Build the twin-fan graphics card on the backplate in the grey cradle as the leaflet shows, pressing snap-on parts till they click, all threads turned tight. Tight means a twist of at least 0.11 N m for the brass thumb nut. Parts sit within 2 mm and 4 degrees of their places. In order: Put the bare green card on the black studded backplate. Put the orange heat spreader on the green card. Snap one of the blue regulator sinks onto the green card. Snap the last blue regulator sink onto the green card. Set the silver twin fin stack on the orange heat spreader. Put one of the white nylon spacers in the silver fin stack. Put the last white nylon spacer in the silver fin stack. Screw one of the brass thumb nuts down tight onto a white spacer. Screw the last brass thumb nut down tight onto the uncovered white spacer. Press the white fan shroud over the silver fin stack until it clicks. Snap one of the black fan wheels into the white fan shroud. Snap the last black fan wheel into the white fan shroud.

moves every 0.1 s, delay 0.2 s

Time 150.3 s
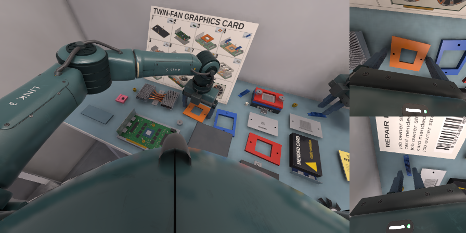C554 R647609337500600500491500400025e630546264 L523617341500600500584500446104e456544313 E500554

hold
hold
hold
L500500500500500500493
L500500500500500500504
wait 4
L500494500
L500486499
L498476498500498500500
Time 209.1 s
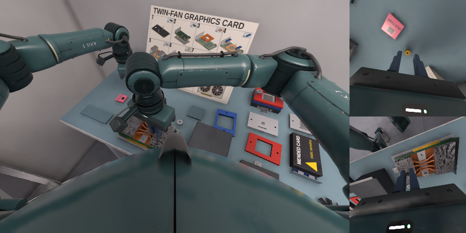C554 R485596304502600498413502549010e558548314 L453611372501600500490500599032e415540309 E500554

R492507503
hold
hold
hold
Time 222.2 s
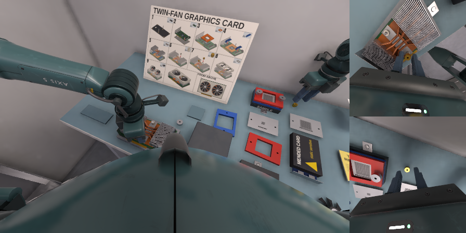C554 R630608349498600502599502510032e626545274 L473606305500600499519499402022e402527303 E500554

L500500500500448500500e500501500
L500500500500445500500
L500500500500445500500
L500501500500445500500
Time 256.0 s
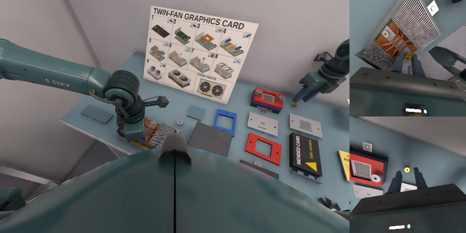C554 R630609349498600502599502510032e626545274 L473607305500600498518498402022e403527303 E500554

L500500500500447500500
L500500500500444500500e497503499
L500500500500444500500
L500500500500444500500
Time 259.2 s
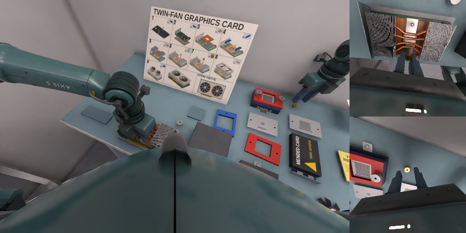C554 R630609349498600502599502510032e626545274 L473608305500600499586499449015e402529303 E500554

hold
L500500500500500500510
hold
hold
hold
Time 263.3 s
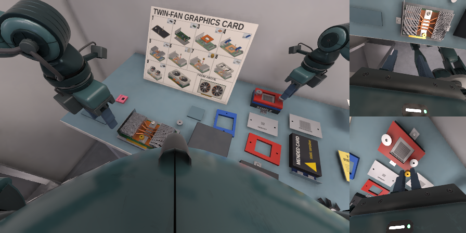C554 R603598344500600500585500553015e627543273 L453575302501600500587499450057e381517280 E500554

R436501488500467501500 L453470493500498501535
R436501488500468500500 L453484493499498500500
R435501488499468500500 L459503495
R435500489499467500500 L469520497500499501500
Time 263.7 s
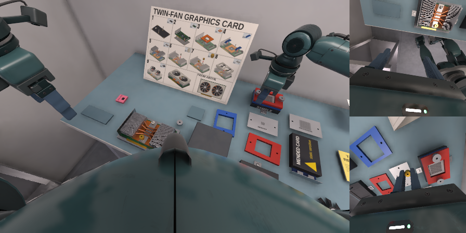C554 R577598339500600500551500586015e622544280 L434559299501600500588499452093e371520261 E500554

R436500489500467500500 L483535498
R437500488500468500500 L493542500
R436501488500468500500e462502531 L498540500
R435501488499467500500 L499533501
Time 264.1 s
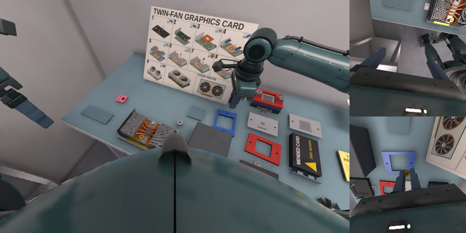C554 R550598334501600499507501600015e611547293 L421565297501600499588499453110e367529249 E500554

R435500488499467501500 L500520500
R436500488499468501500 L500510500
R437500488500468500500 L500503500
R436501488500468500500
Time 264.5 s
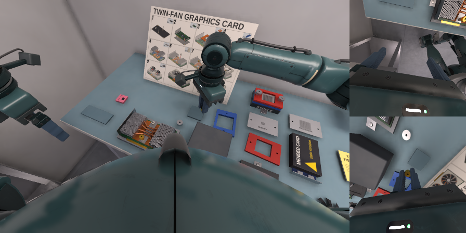C554 R523598329501600499460502592015e593548305 L421578297500600499588499453110e367532246 E500554

R438501489500469500500
R442502489500470501500
R453505491500476501500e457497504
R466508494500483501500
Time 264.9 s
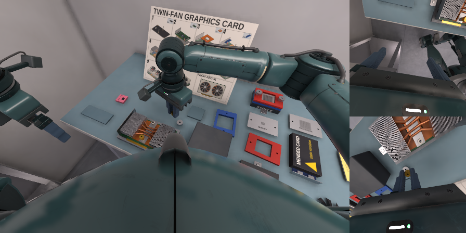C554 R497599324502600498424503565015e570549313 L420579297500600499588499453110e367532246 E500554

R481507497500491501500
R493505499500496500500
R499502500
R500501500
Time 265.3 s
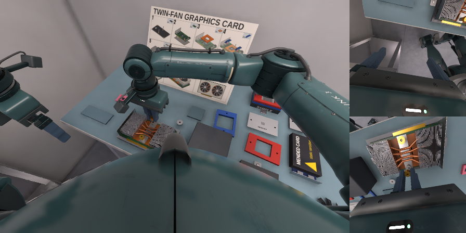C554 R482601321502600499409502542015e556548314 L420579297500600499588499453110e367532246 E500554

hold
hold
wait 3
R500501500500500501500
R500503501500500502500
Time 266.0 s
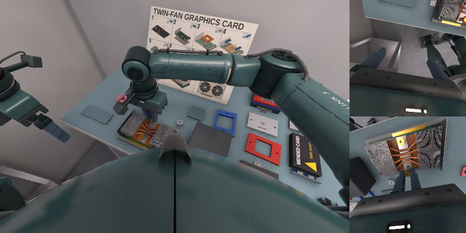C554 R482602321502600499409502541015e555549314 L420579297500600499588499453110e367532246 E500554

R500505501500500502500
R500506501
R500506501
R500506500
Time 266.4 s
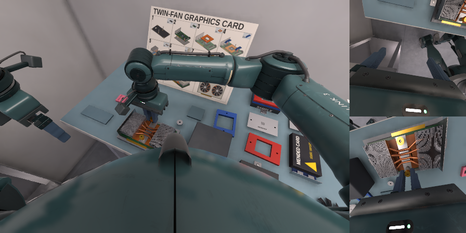C554 R482603321500600499409500542015e556550313 L420579297500600499588499453110e367532246 E500554

R500506500
hold
hold
R500501500500523500500
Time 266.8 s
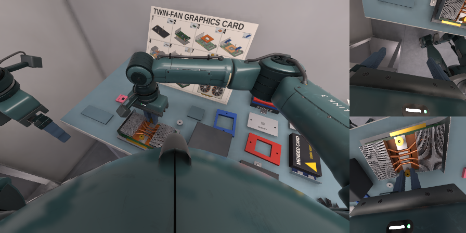C554 R482606322500600499409500541015e556551313 L420579297500600499588499453110e367532246 E500554

R500501500500546500500
R500501500500557500500
R500501500500558500500
R500501500500559500500e500507498
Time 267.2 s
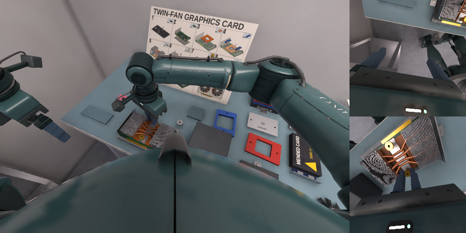C554 R482606322500600499433500574015e556552313 L420579297500600499588499453110e367532246 E500554

R500501500500559500500
R500501500499559500500
R500501500499558500500
R500501500500558500500e499509497
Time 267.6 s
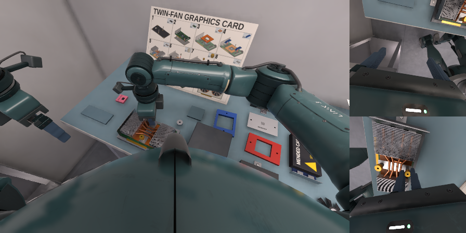C554 R482606322500600499510501599015e556556312 L420579297500600499588499453110e367532246 E500554

R500501500500558500500
R500501500499558500500
R500501500499559500500
R500501500500558500500
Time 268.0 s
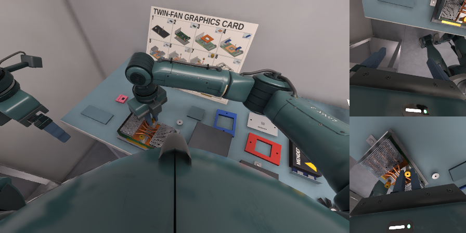C554 R482606322500600499580501560015e555560311 L420579297500600499588499453110e367532246 E500554

R500501500500558500500e500503499
R500501500500558500500e501498501
R500501500500559500500
R500501500500558500500e501502499
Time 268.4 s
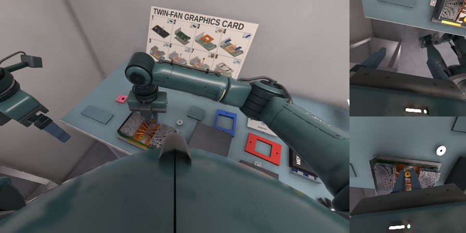C554 R481606322500600499598500481015e554564309 L420579297500600499588499453110e367532246 E500554

R500501500499559500500e501500500
R500501500499559500500
R500501500500555500500
R501501500500535500500
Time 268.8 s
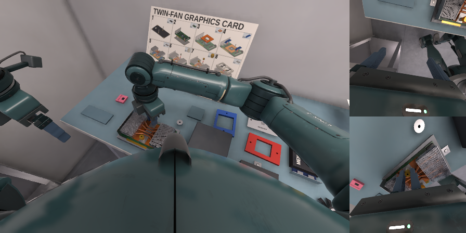C554 R481606322500600498553499415015e554564309 L420579297500600499588499453110e367532246 E500554

R501501500500514500500
hold
R500501500500500500500
R500501500500500500510
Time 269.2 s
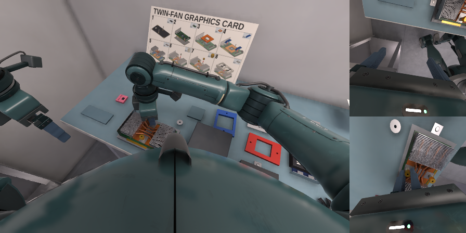C554 R482606322499600499513499401015e553567308 L420579297500600499588499453110e367532246 E500554

R501501500500500500507
hold
R500499500
R499499500500496500500
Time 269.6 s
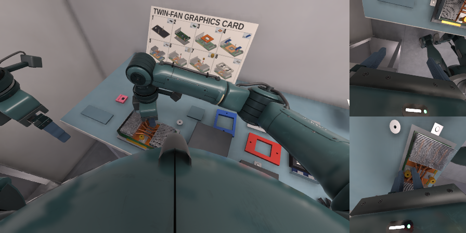C554 R482606322500600499513499401022e553567307 L420579297500600499588499453110e367532246 E500554

R499500500500478500500
R500500500500458500500e503488505
R501500500500447500500
R500500500500446500500
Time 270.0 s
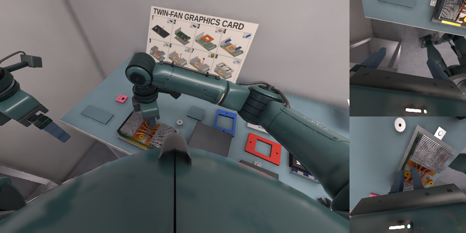C554 R482606321500600498532499405022e553567308 L420579297500600499588499453110e367532246 E500554

R500500500500446500500
R500500501500446500500
R500500501500445501500e503488505
R500500500500445501500
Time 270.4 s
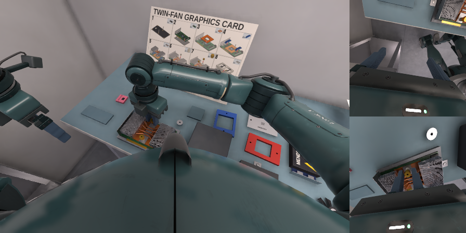C554 R482606322500600499589499454022e555562310 L420580297500600499588499453110e367532246 E500554

R500499500500446500500
R500500500501446500500
R500500500500445500500
R500500500500445500500
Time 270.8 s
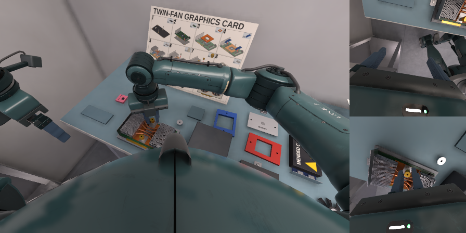C554 R482606322500600498595500530022e555557311 L420579297500600499588499453110e367532246 E500554

R500500500500446500500e501491502
R500501499500446500500
R500500500500446500500
R500500500500445501500
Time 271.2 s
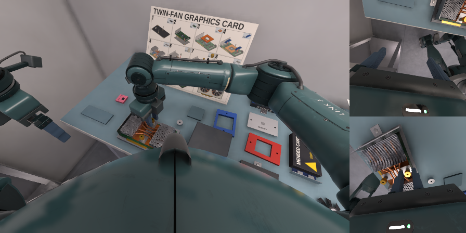C554 R482606322500600499547501588022e556554312 L420579297500600499588499453110e367532246 E500554

R500500500500445501500
R500500500501446500500e502491502
R500500500501446500500
R500500500500445500500
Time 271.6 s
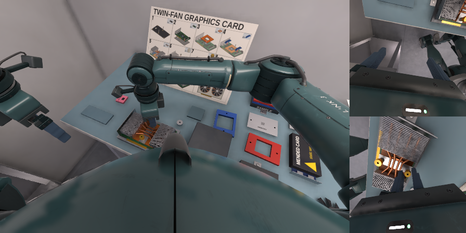C554 R482606322499600498472501596022e556552313 L420579297500600499588499453110e367532246 E500554

R500500500500445500500
R500500500500445500500
R500500500500446500500
R500500501500446500500e501493501
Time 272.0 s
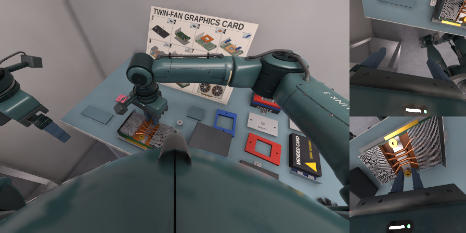C554 R482606321500600499412500548022e556549314 L420579297500600499588499453110e367532246 E500554

R500500500501446501500
R500499500501445501500
R500500500500445500500
R500500500500445500500
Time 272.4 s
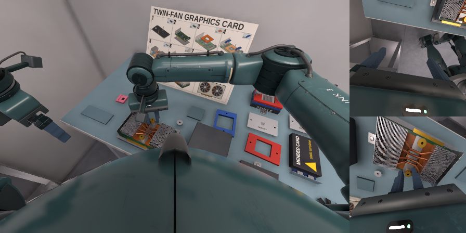C554 R482606321499600499404499474022e556546314 L420579297500600499588499453110e367532246 E500554

R500500500500446500500
R500500500500449500500e499493501
R500500500500467500500
R500500500500487500500
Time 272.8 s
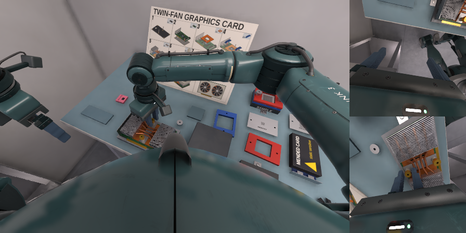C554 R482606322499600498450498414022e556545314 L420579297500600499588499453110e367532246 E500554

hold
R500500500500500500488
R500500500
hold
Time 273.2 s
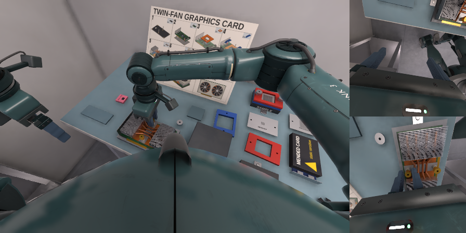C554 R482606322500600498468498405022e556544314 L420579297500600499588499453110e367532246 E500554

hold
R500500500500504500500
R500500500500522500500
R500500500500542500500
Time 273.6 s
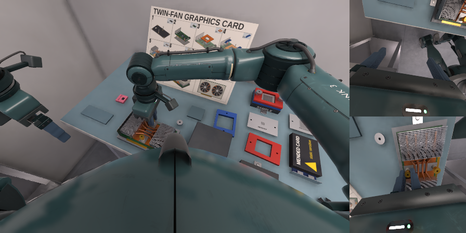C554 R482606321500600498468498405015e556544314 L420579297500600499588499453110e367532246 E500554

R500500500500553500500
R500500501500555500500
R500500501500555500500e499501500
R500500501500556500500
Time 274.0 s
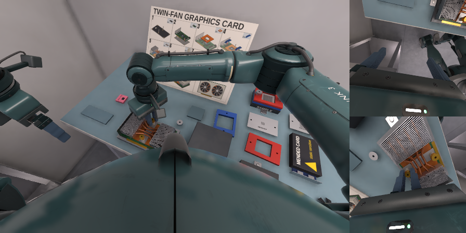C554 R482606321499600499421499439015e556545314 L420579297500600499588499453110e367532246 E500554

R500500501500556500500
R501500501500555500500
R501500501499556500500
R501500501499555500500
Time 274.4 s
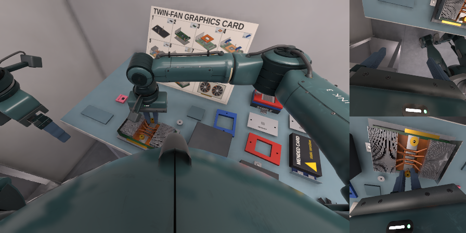C554 R481606321499600499401499513015e556547314 L420579297500600499588499453110e367532246 E500554

R501500501500555500500e501504499
R501500500500555499500
R501500500500555499500
R501500500499556500500e501505499
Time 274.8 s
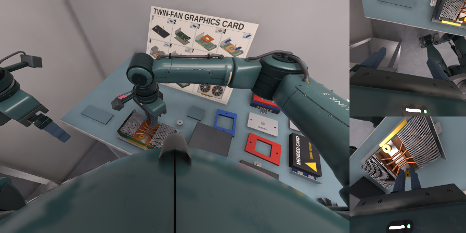C554 R481606321499600499439500579015e556550313 L420579297500600499588499453110e367532246 E500554

R501500500499556500500
R501500500499555500500
R501500500499555499500
R501500500499555499500e499507498
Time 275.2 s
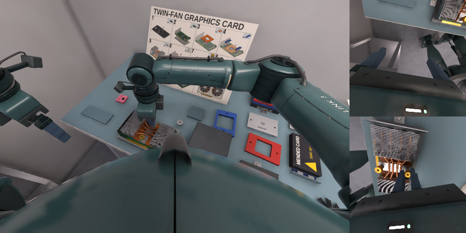C554 R481606322499600499513501599015e556552313 L420579297500600499588499453110e367532246 E500554

R501500499499555499500
R501500499499555500500
R501500499499556500500e500507498
R501500499499556500500
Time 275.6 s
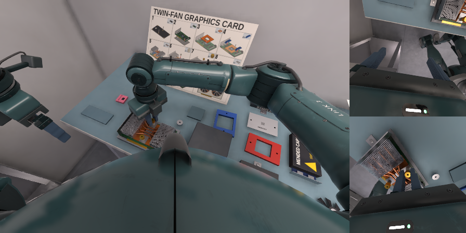C554 R482606322500600499579501561015e556555312 L420579297500600499588499453110e367532246 E500554

R500500499499555500500
R500500499499555500500
R500500499499555500500e498509497
R500500499499555500500
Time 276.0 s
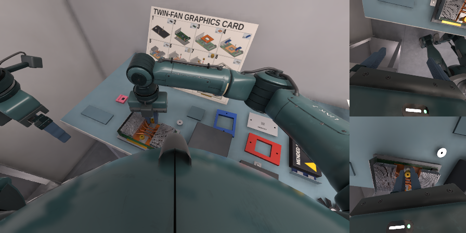C554 R482606322499600499599500486015e556559311 L420579297500600499588499453110e367532246 E500554

R500500499499555500500
R500500499500555500500
R500500499500555500500e497510496
R500500499499552500500
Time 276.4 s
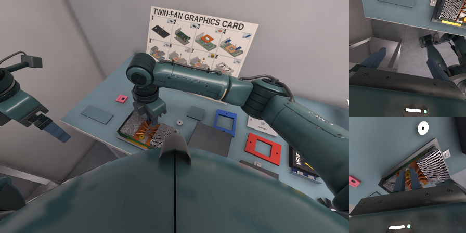C554 R482606322499600499561499421015e555563309 L420579297500600499588499453110e367532246 E500554

R499499499499533500500
R499499500499514500500
hold
R500500500500500500500
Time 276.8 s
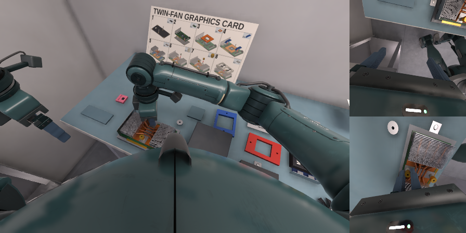C554 R482606321499600499506499400015e554567308 L420579297500600499588499453110e367532246 E500554

hold
R500500500500500500510
R500500500500500500507
hold
hold
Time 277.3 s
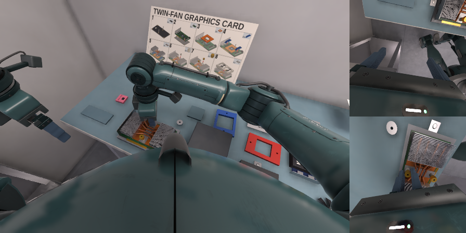C554 R482606322499600498505498400022e554567308 L420579297500600499588499453110e367532246 E500554

R500500500500496500500
R500500500500478500500
R500500500501458500500
R500500500501447500500
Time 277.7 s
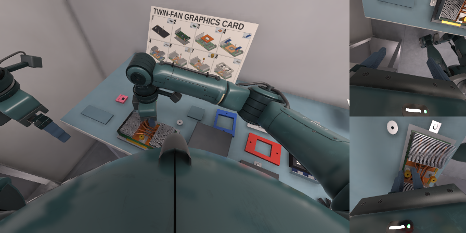C554 R482606322499600498510498401022e554567308 L420579297500600499588499453110e367532246 E500554

R500500500500445500500e504486506
R500499501500445501500
R501500500500445500500
R501500499500445500500
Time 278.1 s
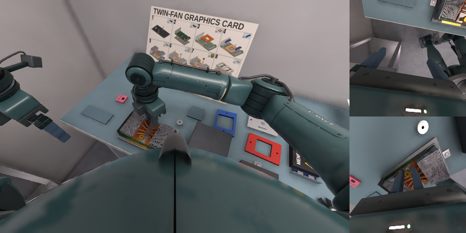C554 R481606322500600499574499433022e554563310 L420579297500600499588499453110e367532246 E500554

R500500500500445500500
R500500500500445501500
R500500500501445501500e502487504
R500500500501445501500
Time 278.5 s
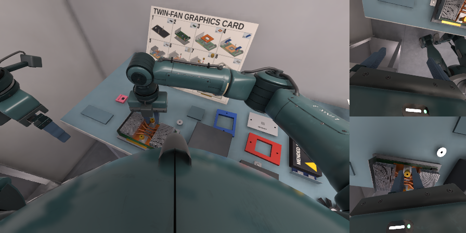C554 R482606322499600498600501506022e556559311 L420579297500600499588499453110e367532246 E500554

R500500500501445500500
R500500500500445500500
R500500500500445500500
R500500500500445500500
